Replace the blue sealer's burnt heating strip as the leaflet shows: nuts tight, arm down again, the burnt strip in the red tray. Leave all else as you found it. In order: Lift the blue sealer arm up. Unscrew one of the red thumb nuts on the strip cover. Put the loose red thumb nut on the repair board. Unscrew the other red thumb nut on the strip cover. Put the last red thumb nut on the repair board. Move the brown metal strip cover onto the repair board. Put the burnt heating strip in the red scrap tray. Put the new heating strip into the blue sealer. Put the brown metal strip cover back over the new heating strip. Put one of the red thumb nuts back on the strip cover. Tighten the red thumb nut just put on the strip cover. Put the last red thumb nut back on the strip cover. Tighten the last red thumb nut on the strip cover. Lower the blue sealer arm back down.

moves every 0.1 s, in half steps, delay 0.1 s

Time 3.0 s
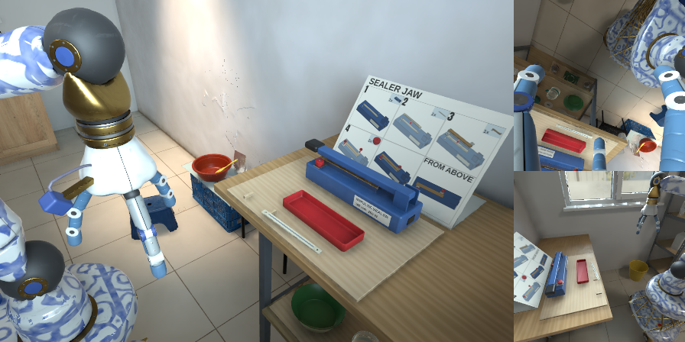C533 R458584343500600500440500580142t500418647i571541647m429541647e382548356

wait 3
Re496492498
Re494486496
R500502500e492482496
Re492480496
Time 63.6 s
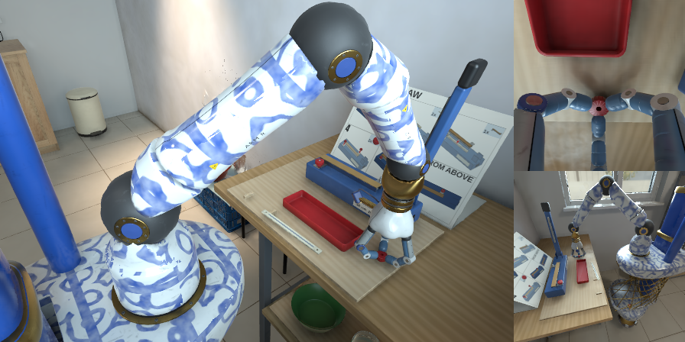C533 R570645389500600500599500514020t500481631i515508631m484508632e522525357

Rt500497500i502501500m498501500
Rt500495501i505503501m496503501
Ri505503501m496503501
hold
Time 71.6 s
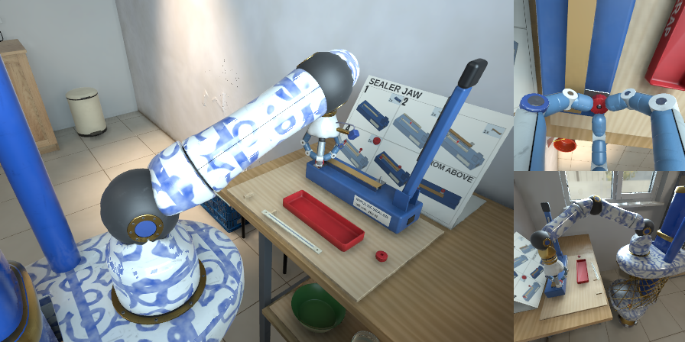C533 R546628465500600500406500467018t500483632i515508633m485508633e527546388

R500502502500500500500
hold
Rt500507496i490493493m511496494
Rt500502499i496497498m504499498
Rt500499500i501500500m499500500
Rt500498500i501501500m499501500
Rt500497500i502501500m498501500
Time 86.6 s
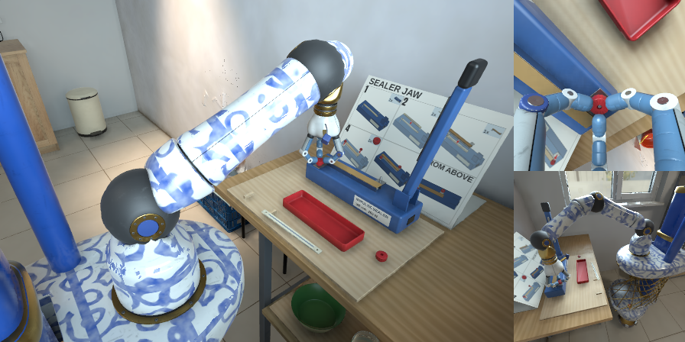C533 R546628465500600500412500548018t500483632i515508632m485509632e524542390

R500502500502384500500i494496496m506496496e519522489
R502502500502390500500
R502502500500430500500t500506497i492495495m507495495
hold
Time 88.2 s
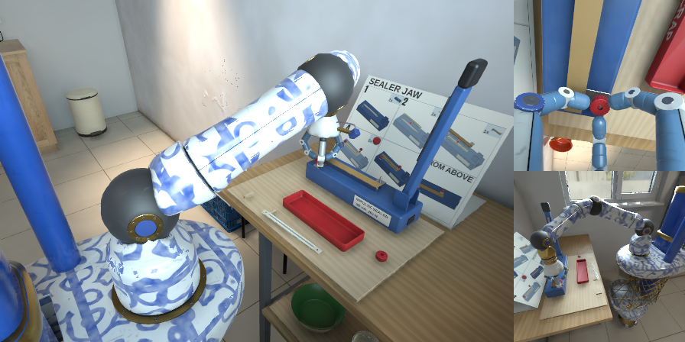C533 R546628465500600500406500466026t500478632i518511632m481510631e528547388

R500498500500592500500
R500498500500612500500i501500500e488484507
R498498500500616500500
R500498500498616500500
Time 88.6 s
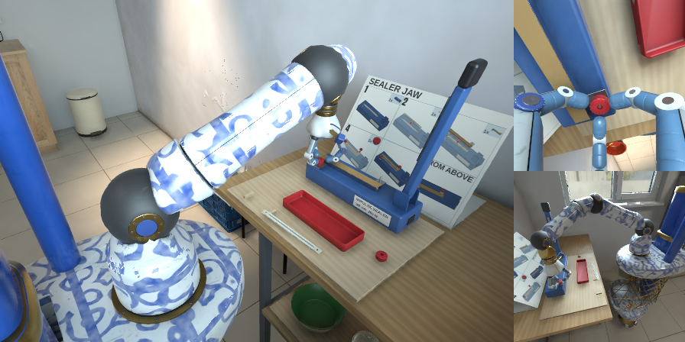C533 R546628465500600500406500533028t500477633i519511633m481511632e526544389

R500498500498616500500
R500500500500616500500e485486509
R500500498500616500500
R500498500500616500500
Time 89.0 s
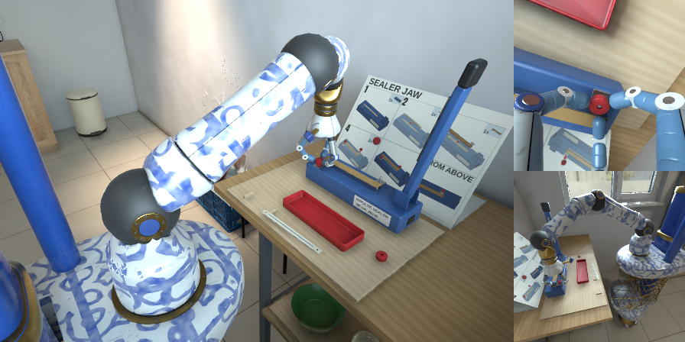C533 R546628465500600500465500594029t500477633i520511632m481511632e522540391

R500498500500618500500
R500500500500618500500
R500500500500616500500
R500500500500616500500e483490513
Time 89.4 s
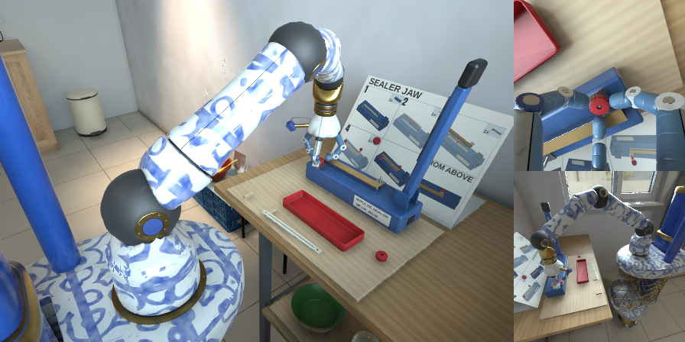C533 R546628465500600500551500586029t500477633i520511632m481511632e517536395

R500500498498618500500
R500500500500616500500
R500500500500616500500
R500500498500616500500
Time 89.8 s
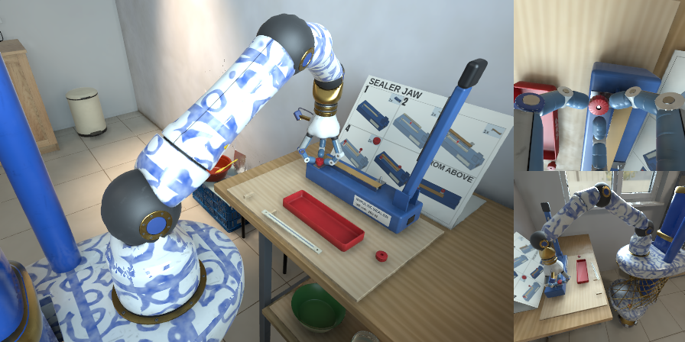C533 R546628465500600500599500516029t500477633i520511632m481511632e512534398

R500500500500616500500e481492513
R500500500498616500500
R500500500498616500500
R500500500500616498500
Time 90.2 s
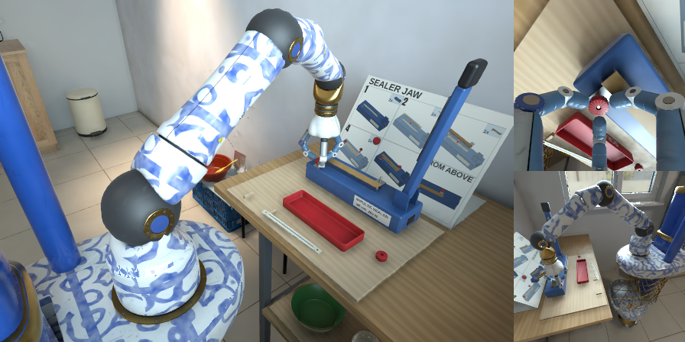C533 R546628465499600500575500434029t500477633i520511632m481511632e508532401

R500500500500616498500e481496515
R500500500500616500500
R500502500498610500500
R500500500498568500500
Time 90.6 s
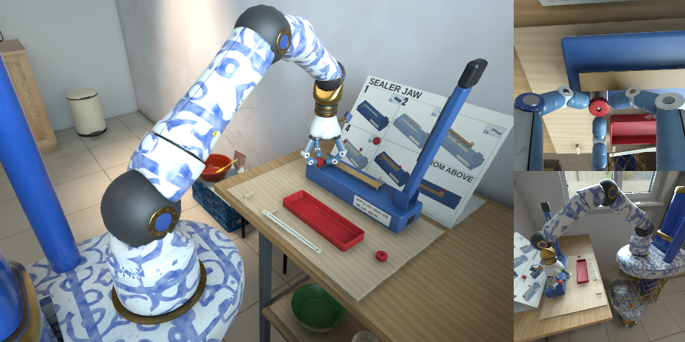C533 R546629465500600500497500400029t500477633i520511632m481511632e503532405

R500500500500524500500
hold
hold
Rt500503500i498499500m502499500
Rt500505500i496498500m504498500
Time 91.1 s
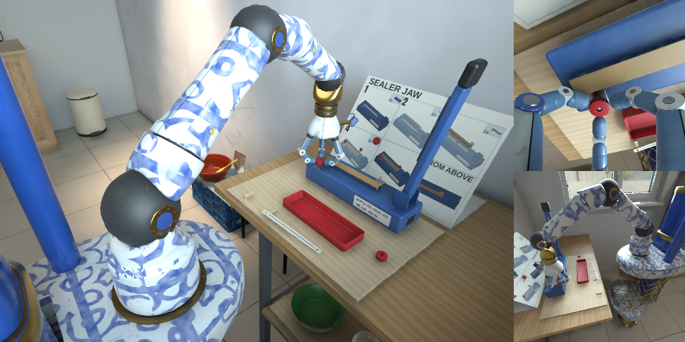C533 R546629465499600500477500403029t500477633i520511632m481511632e501532406

Rt500505500i496498500
Rt500504500i496498500m504498500
Rt500500499i498499499m502498499
Rt500503497i495497496m506496496
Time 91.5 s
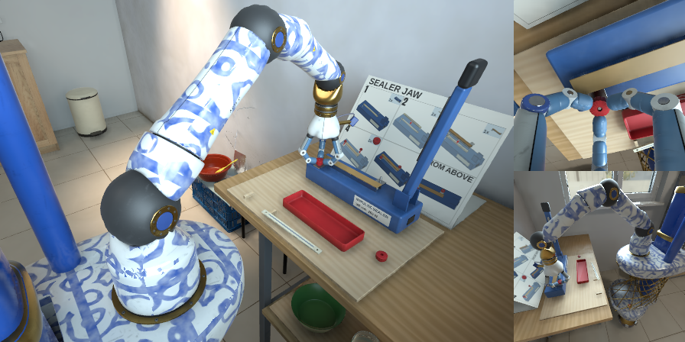C533 R546629465499600500478500403020t500482632i516509632m484509632e501532406

Rt500505495i491495493m509494493
Ri492496494m508495494
Rt500506497i492496495m509495494
Ri492496496m509495495
R500498500500492498500
R500498500500452500500
R500500500500408500500
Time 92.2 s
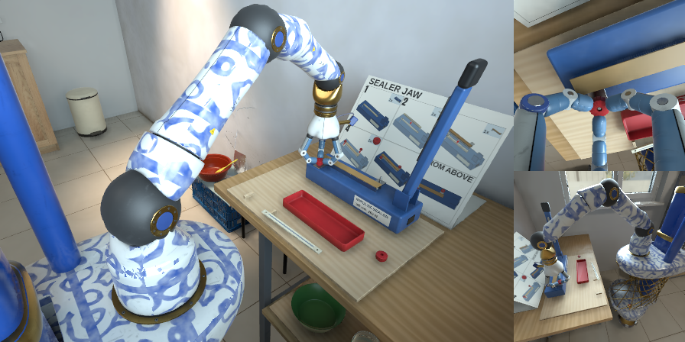C533 R546629465500600500485500401018t500483632i515509632m484509632e501531406

R500500500500388500500t500506497i491494495m510495494
R500500500500384500500t500507496i490494493m512494492e529504478
R500500500500382502500t500508495i489493492m513493491
R500500500502382502500t500509495
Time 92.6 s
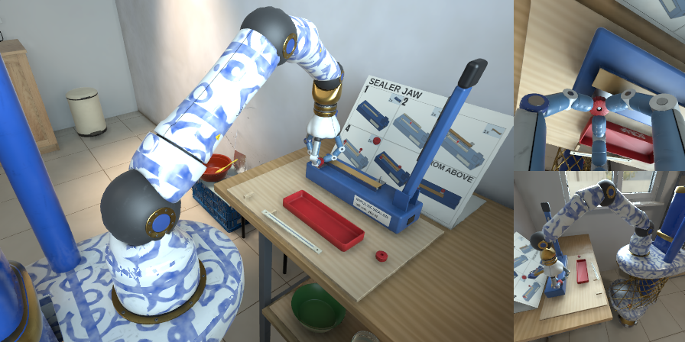C533 R546629465500600499563499422018t500483632i515509632m484509632e506532403

R500500500502382502500
R500500498500384500500m514493491
R500500500500384500500
R502498500500382502500
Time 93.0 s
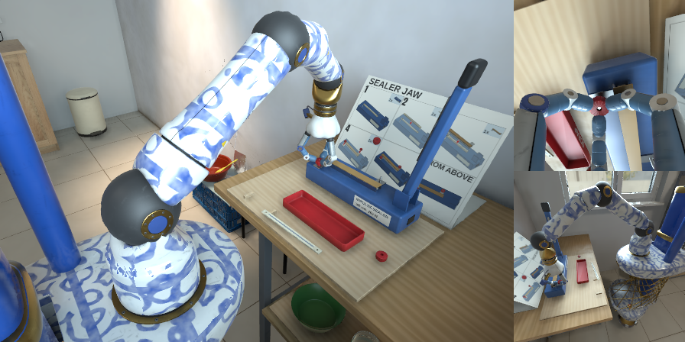C533 R545629465500600500600500499018t500483632i515509632m484509632e510533399

R502498500500384502500
R502500500502384500500e527512480
R502500500502382500500
R502500500500384500500
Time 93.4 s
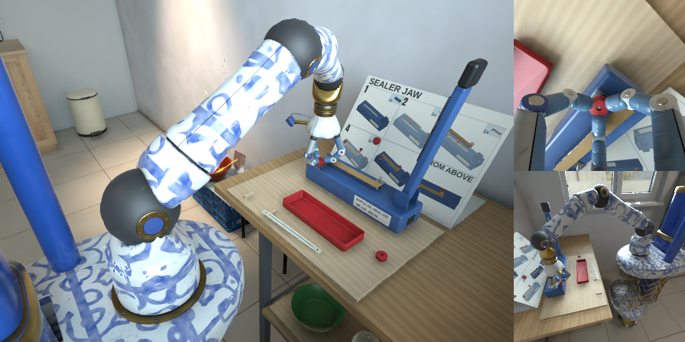C533 R546629465500600500564500577018t500483632i515508632m485508632e515535396

R500498500500384500500
R502498500500384502500
R502498500500384502500e523522485
R502498500502384500500
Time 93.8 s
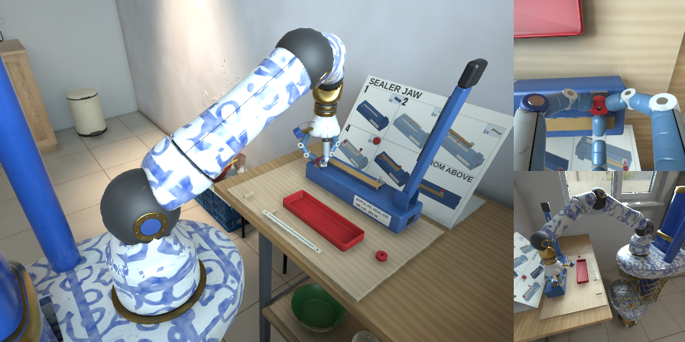C533 R546628465500600499481501598018t500483632i515508632m485508632e520538393

R500498500502384500500
R500498500500382500500
R502498500500384500500
R502498500500382500500i488492491m513493490e519524489
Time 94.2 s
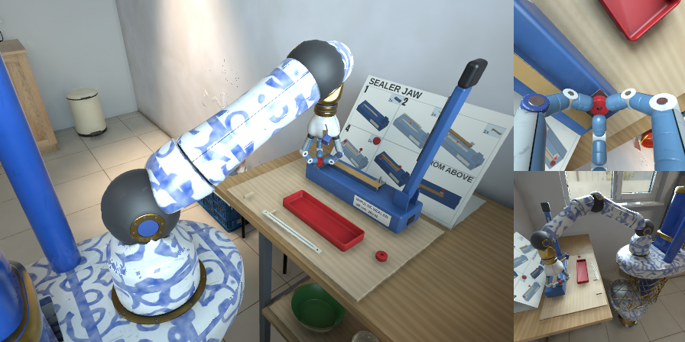C533 R546628465500600500412500548018t500483632i515509632m485509632e524542390

R500498500502384500500
R500498500502392500500
R500498500500432500500
R500498500500476500500
